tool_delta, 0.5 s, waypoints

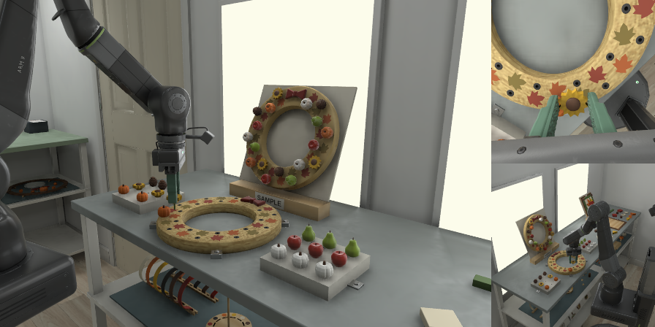R -175 289 877, 0 100 0, 3 0 -100, 36. Base. Camera 384, 0 23 97, 100 0 0

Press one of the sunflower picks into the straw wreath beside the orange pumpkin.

R504507511500501499489 B500500500
